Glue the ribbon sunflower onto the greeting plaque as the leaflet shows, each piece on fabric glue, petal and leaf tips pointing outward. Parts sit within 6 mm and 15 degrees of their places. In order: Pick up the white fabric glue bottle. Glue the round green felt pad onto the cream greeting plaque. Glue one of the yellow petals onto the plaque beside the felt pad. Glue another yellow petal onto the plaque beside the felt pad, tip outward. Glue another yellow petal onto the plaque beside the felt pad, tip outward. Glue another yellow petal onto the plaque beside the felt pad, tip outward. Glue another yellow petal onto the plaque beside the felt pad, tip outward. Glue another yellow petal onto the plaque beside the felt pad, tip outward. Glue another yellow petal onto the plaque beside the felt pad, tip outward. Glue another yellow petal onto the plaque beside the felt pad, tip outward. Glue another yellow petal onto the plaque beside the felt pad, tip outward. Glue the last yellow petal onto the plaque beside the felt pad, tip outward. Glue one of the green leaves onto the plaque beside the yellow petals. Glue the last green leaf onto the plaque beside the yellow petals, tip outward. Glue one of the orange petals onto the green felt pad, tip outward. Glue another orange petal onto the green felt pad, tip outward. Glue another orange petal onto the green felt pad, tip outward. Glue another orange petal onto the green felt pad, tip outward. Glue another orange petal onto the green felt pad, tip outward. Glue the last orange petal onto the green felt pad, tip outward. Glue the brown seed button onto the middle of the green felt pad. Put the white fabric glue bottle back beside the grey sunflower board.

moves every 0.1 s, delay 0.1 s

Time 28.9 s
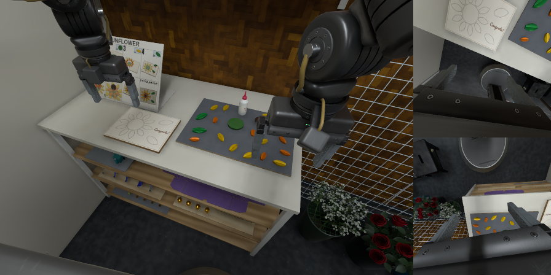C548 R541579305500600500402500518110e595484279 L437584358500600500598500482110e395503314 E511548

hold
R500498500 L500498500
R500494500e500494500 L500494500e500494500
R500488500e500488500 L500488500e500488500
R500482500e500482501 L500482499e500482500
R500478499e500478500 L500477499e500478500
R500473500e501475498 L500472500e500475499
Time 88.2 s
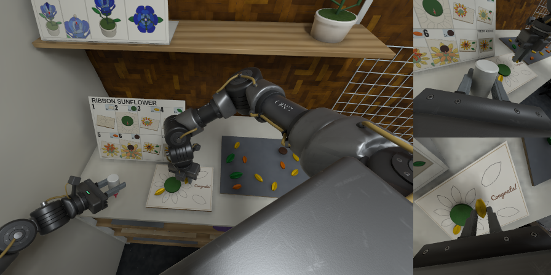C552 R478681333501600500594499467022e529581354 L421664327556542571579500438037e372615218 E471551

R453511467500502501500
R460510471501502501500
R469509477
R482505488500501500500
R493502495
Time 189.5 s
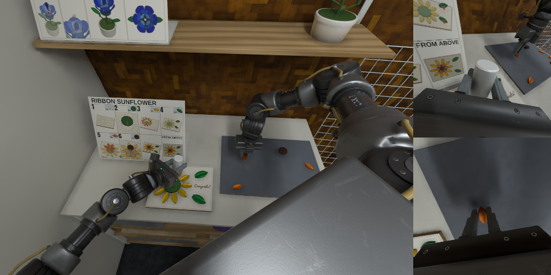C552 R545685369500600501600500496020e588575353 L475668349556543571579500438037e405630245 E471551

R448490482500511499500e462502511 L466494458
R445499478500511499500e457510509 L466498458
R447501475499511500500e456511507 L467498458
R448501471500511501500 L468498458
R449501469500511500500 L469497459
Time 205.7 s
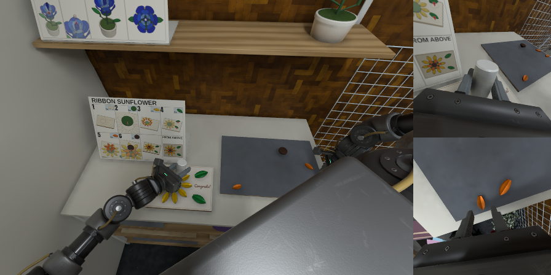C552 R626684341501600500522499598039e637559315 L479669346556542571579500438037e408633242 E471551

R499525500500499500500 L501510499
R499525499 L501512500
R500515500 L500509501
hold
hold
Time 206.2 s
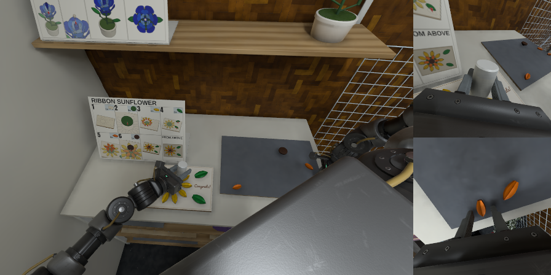C552 R626693341501600500521500598039e633564320 L480673346556542571579500438037e410633242 E471551

hold
R500500500500500500472
hold
hold
hold
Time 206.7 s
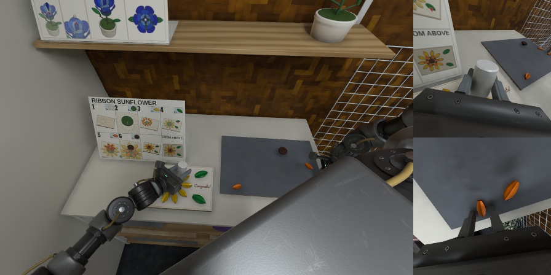C552 R626693341500600500521500598023e633564321 L480673346556542571579500438037e410633242 E471551

hold
hold
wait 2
R499485500 L498491499
R496471500 L495481497
R481463502 L482476490
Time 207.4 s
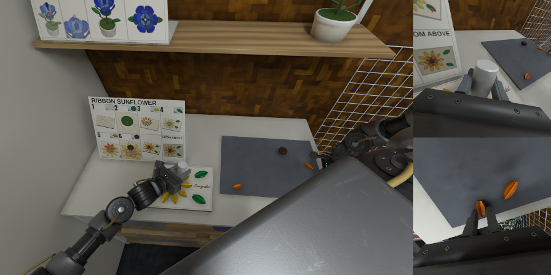C552 R626690341500600500521500598019e633563319 L479671345556542571579500438037e409633242 E471551

R464467503500499500500 L468481481
R448479505500498500500 L456489476
R439491506499498500500 L453495475
R435499506499498500500 L453498475
R435501505500498500500 L453498475
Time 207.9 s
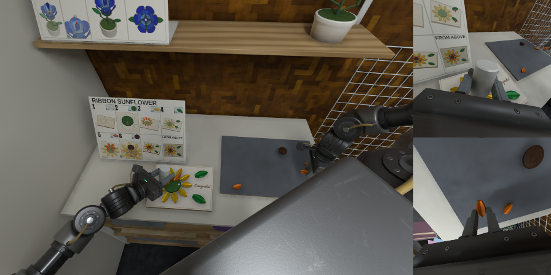C552 R606679343500600500519500598019e636559318 L463665336556542571579500438037e396631233 E471551

R435501503500498500500 L453498474e466484471
R436500501500498500500 L455497474
R435500501500498500500 L462497478
R436500501500498500500 L471499484
R437500501500498500500 L484500492
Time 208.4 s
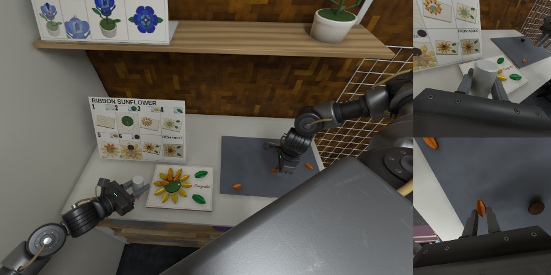C552 R574679345501600501516499599019e621567334 L442664325556542571579500438037e381624219 E471551

R437501499499498500500
R436501498499498500500
R436500497500498500500
R436500496
R436500495500498500500e437511522
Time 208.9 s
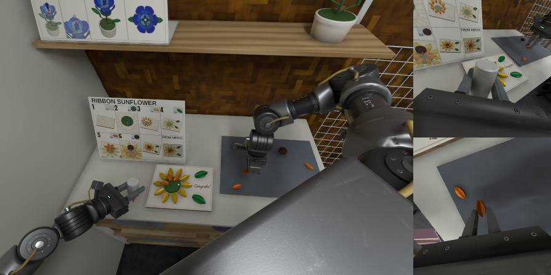C552 R544679344500600500513500599019e597575349 L439664323556542571579500438037e378622216 E471551

R436500494500498500500
R436500494500498500500
R437501492500498500500
R436502492500498500500e433505505
R437503491501498500500e433503501
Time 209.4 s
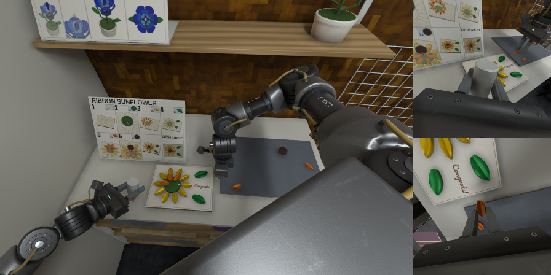C552 R513680341501600500510500600019e566581357 L439664323556542571579500438037e379622216 E471551

R437504490e435504496
R438507488500498500500
R439508489500498501500
R448508490500498501500
R459506492
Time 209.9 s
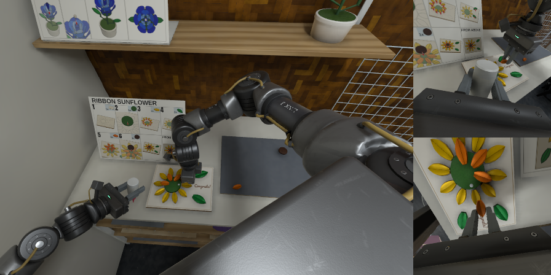C552 R483683336501600500507500600019e535584354 L439664323556542571579500438037e379623216 E471551

R476503495
R491501498
hold
hold
hold
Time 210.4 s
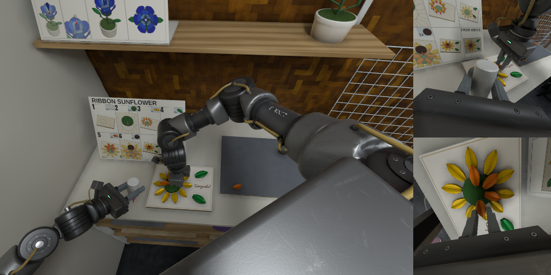C552 R474684334500600500506500600019e525586350 L439664323556542571579500438037e379623216 E471551

hold
R500507501
R499514501
R500516501500499500500
R500511500
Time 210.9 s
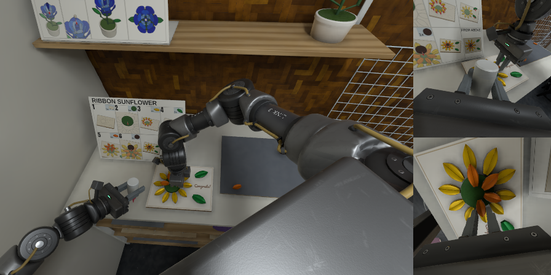C552 R474688335500600500506500600019e525587350 L439664323556542571579500438037e379623216 E471551

R500506500
R500502500500500500510
R500502500500500500505
hold
hold
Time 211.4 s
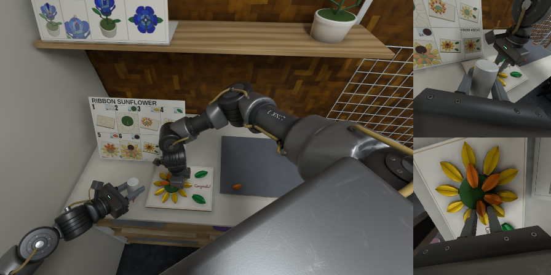C552 R474690335500600500505500600029e524589349 L439664323556542571579500438037e379623216 E471551

hold
hold
R500498499
R500488499
R504478500
R518474500500497500500
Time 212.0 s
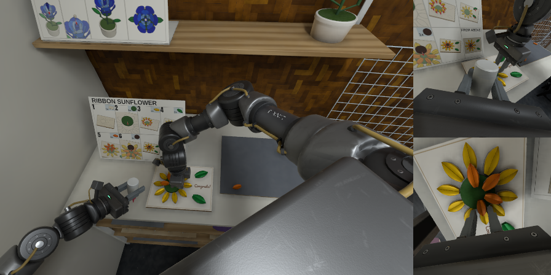C552 R474687335500600500505500600024e525588349 L439664323556542571579500438037e379622216 E471551

R536477498500495500514 L502499500
R549486498500493499500 L508500504
R555495498500493499500 L516501508
R557502498500493500500 L526502515
R557504497499493500500 L534502519
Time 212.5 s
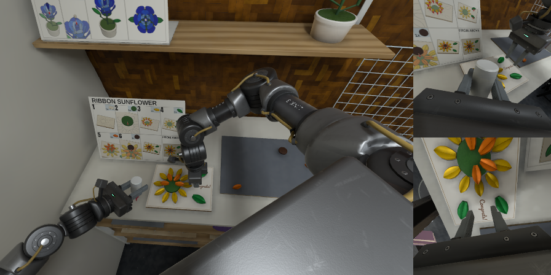C552 R494680334500600501496499600038e540582356 L443664325556542571578500438037e380624218 E471551

R556505497499492500500e551496504 L539503522
R556506497500492500500 L540505522
R555508498500493500500 L540507522
R554509497500493499500 L538508520
R546508498500494500500 L531508516
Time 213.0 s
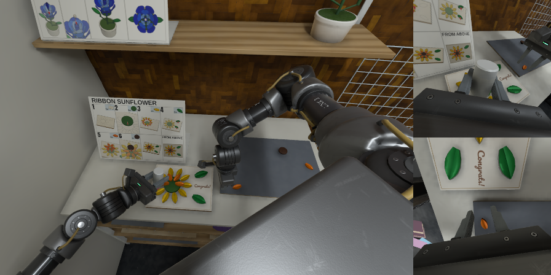C552 R521683333500600501484499599038e565582357 L461667336556542571578500438037e392630229 E471551

R535507498500495500500 L522507512
R520504499 L511504506
hold
hold
L499500500
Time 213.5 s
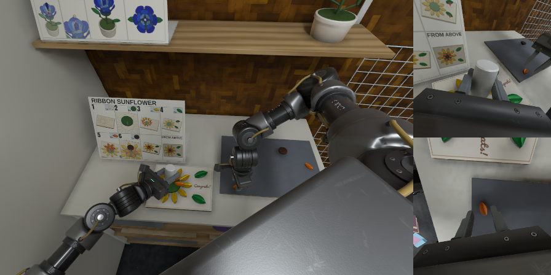C552 R532685332500600501478499598038e580582354 L469669340556542571579500438037e400632235 E471551

hold
R500507500500498500500 L501503501
R500518501500494500500 L501509502
R500523501500493500500 L501512502
R500518501 L501511501
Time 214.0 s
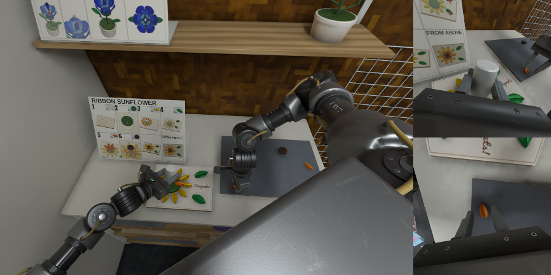C552 R532689332500600501474500596038e579583354 L469671341556542571579500438037e401632236 E471551

R501510500 L501507500
R500504500500500500500
R500501500
hold
R500499500500500500472
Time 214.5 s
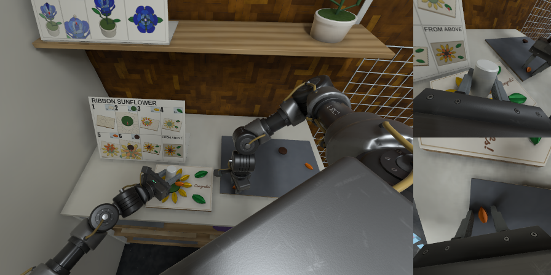C552 R532693333500600500472500596038e578587353 L469673341556542571579501438037e402633236 E471551

hold
hold
R500500500
hold
hold
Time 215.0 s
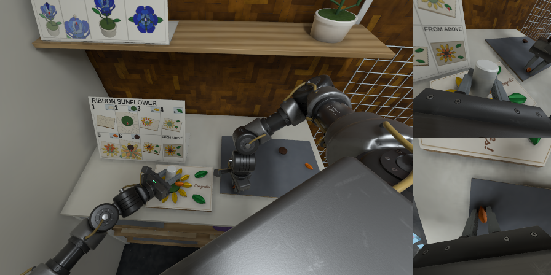C552 R533693333500600501472500596020e579586353 L469673341556542571579500438037e402633236 E471551

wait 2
R500487500 L499491499
R497474499500498500500 L495482499e488493501
R483465499500493500500 L479477498
R467467497500488500500 L463481496
R451478496500485499500e446489513 L450488494
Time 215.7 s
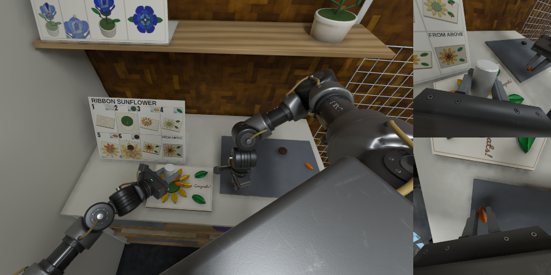C552 R530685332500600501468499595020e577582354 L466668340556542571579500438037e398631235 E471551

R443491495500485499500e436496509 L447494494
R438499495500484499500 L445498494
R439501495500484500500 L447498495
R439501495500484500500 L447497494
R440502495500485500500 L449497494
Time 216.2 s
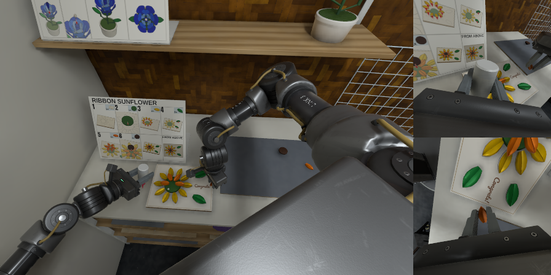C552 R505680330501600500445500584020e550580358 L442665338556542571579500438037e384624229 E471551

R439503495500485500500 L455497495
R439505494500485501500 L467499496
R439507495500484501500 L482499498
R442508495500484501500
R450507496500487500500
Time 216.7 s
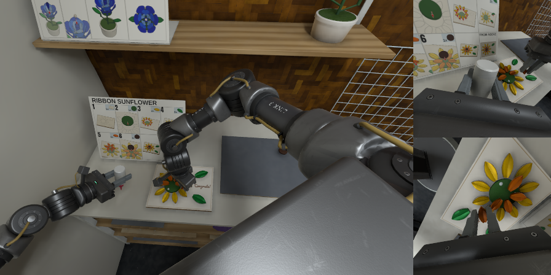C552 R475682328501600500426500567020e522582351 L424664336556542571579500438037e377618226 E471551

R462506496500490500500
R478503498 L500500500
R491501499501497501500
hold
hold
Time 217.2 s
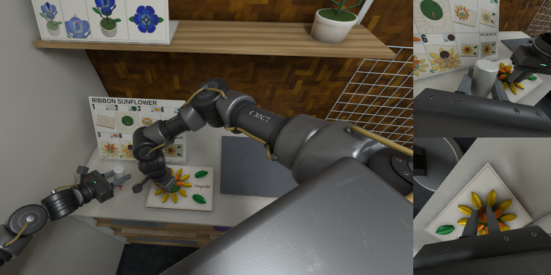C552 R459684327501600500417501555019e508583343 L423664336556542571579500438037e377618226 E471551

hold
hold
R500507501
R500514501500501500500
R500516501
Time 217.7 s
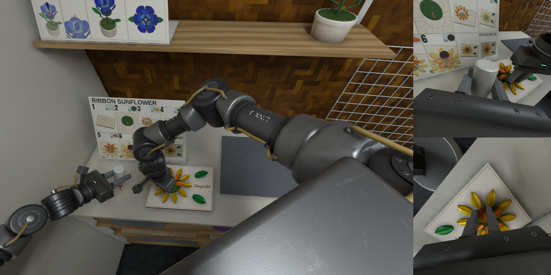C552 R459685327500600501416500555019e508583343 L423664336556542571579500438037e377618226 E471551

R500511501
R500506500
R500502500500500500510
R500502500500500500505
hold
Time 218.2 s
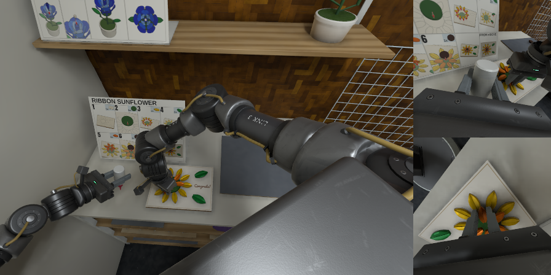C552 R459689327500600501417500555019e507586342 L423664336556542571579500438037e376618226 E471551

hold
R501497500
R502486500500501500500
R507474501500503500500
R525472505500509500500
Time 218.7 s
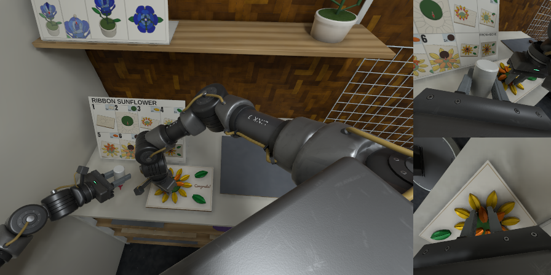C552 R459688327501600501417500556024e507585342 L423664336556542571579500438037e377618226 E471551

R545480509500515500514 L501500500
R559490512499520500500 L507500500
R562496513499521500500 L515500501
R563499513500521500500 L526500502
R563500513500520500500 L533501503
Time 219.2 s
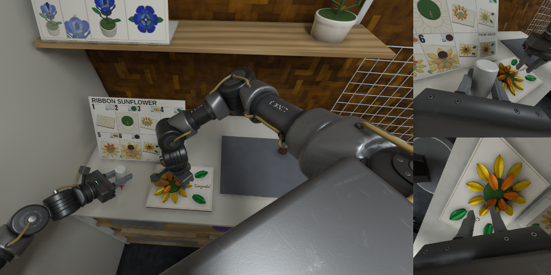C552 R479679331500600500433500574038e527581353 L425664336556542571579500438037e377619226 E471551

R563500513500521500500 L538501503
R563500514500521499500e562496507 L540501502
R562500514500521499500e563493504 L541501502
R562500515500520500500e563492499 L541501503
R562500514500520500500 L541502503
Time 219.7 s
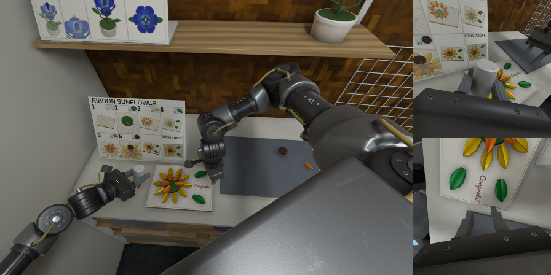C552 R509679338500600501463499593038e558580358 L443664337556542571578500438037e385624229 E471551

R562500514500521500500 L541502503e519510511
R562500514500520500500 L541503503
R562500514500520500500 L540504503
R562499513500521500500 L539507502
R562499513500521500500 L536507502
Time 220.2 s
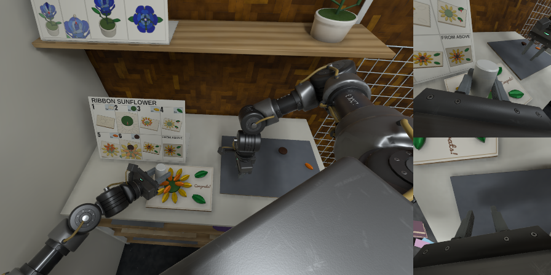C552 R539679345500600501496499600038e589575353 L463666339556542571578500438037e395630234 E471551

R562499512500520500500 L529507501
R562500512500520500500 L521505501
R563500511500521500500e543483472 L511504500
R562500511500521500500
R562500510500520500500
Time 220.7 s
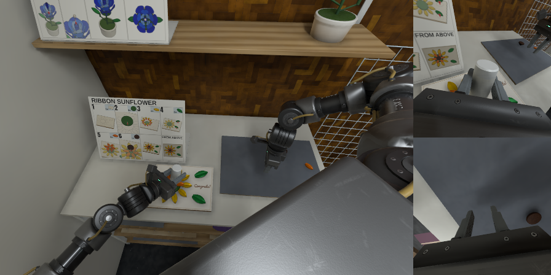C552 R569679351500600500530500595038e614569340 L475669340556542571579500438037e404634236 E471551

R563501509500520500500
R563504508501520500500
R563506507501521500500
R563508505500521500500
R561508505500520500500
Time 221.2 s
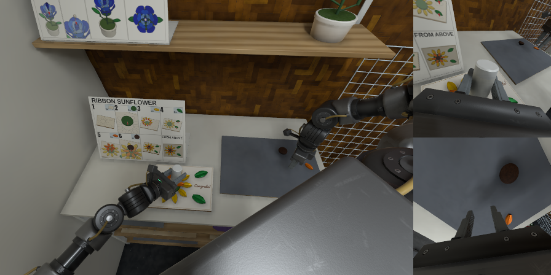C552 R599681355500600500561500579038e628564327 L475669340556542571579500438037e404634236 E471551

R553508504500517499500
R542507502501514499500
R524504501501508500500
hold
R501500500
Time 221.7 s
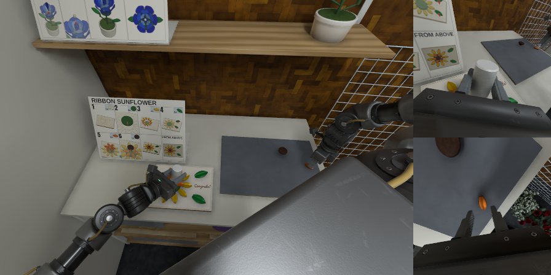C552 R622684356500600500579500561038e632563322 L475669340556542571579500438037e404634236 E471551

hold
hold
hold
R499513500500499500500 L502506504
R499524501500497500500 L504512506
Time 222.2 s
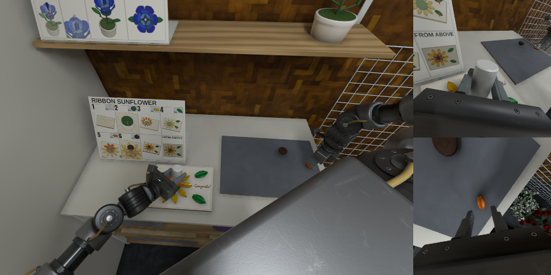C552 R623685357500600501580499561038e632563322 L475669340556542571579500438037e404634236 E471551

R499525501 L504513506
R500515501 L501510503
R500506500 L500505500
hold
hold
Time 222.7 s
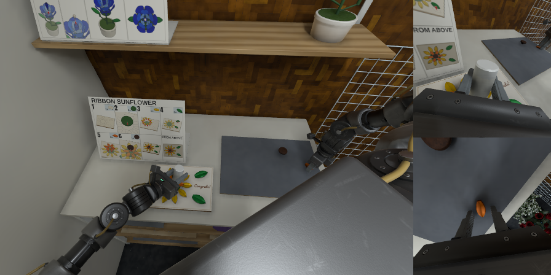C552 R623693357500600501578500563038e628568326 L477673342556542571579500438037e407634238 E471551

R499499500500500500472
hold
hold
R500500500
hold
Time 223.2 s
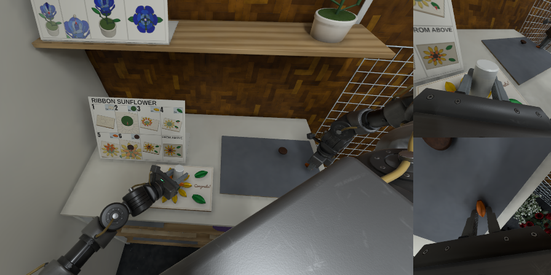C552 R622693357500600501578500563020e628568326 L477673342556542571579500438037e407634238 E471551

hold
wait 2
R499486500 L498492498
R497473499 L495482497
R484464497500501500500 L482477490
R468466493499502500500 L467482481
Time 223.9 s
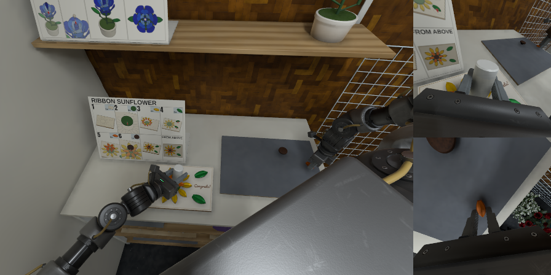C552 R622688357500600501578499563019e630565323 L476670341556542571579500438037e405634237 E471551

R452477491 L457490475
R443490490499502500500 L453494474e462487471
R439499490500502500500 L452497474
R439501491500503500500e481508523 L453498475
R440501490 L454498474
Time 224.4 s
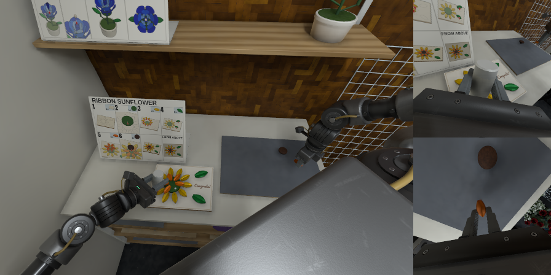C552 R601679353500600501580499560019e630563325 L457665331556542571579500438037e389629225 E471551

R439500491500502500500 L455497474
R439500490499502500500 L461498478
R439500491499503500500 L471499484
R439501491 L483500492
R440501491500502500500e456514530 L494500497
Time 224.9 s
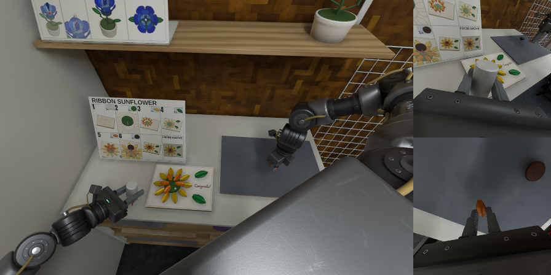C552 R572679349501600500582499557019e617569338 L438664320556542571579500438037e378622212 E471551

R439501491500502500500e451515529
R439500491500503500500e447514527
R439500490e444514524
R439500490500502500500e442513521
R440500489500502500500e440513517
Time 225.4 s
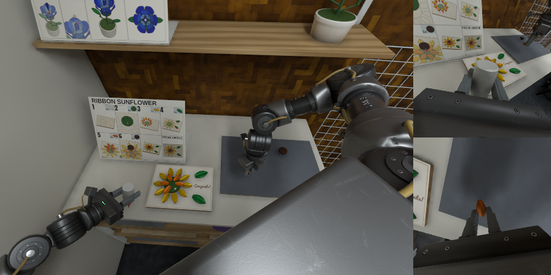C552 R542680344500600500584500554019e593576351 L436664319556542571579500438037e377621211 E471551

R439500488500503500500e439512514
R440500488e438510510
R441500487500502500500
R440501487500502500500
R441502485500502500500
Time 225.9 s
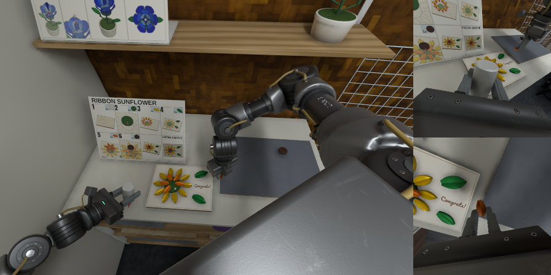C552 R513679339500600500586500551019e563582357 L436664319556542571579500438037e377621211 E471551

R441504484500502500500
R441505483501502500500
R442507483501503500500
R444508482
R451507484500502501500
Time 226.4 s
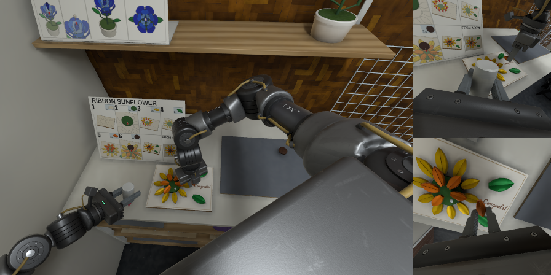C552 R485682331501600500588499547019e534587353 L436664319556542571579500438037e377621211 E471551

R462505487
R479503493500501501500
R492502497
hold
hold
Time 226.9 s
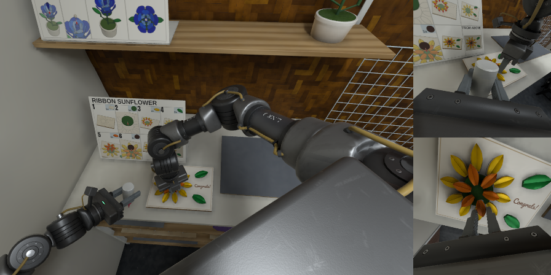C552 R469684326500600500589499545019e520590347 L436664319556542571579500438037e377621211 E471551

hold
R500507500
R500513501
R500515501
R500511501
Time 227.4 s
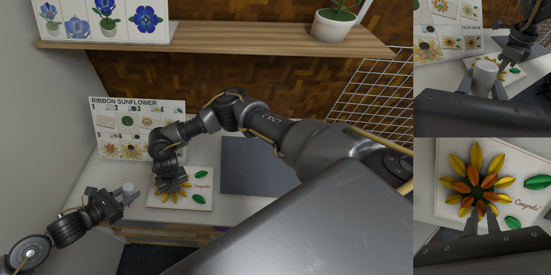C552 R469687326500600500589500545019e520591346 L436664319556542571579500438037e377621211 E471551

hold
R500502499500500500510
R500502499500500500505
hold
hold
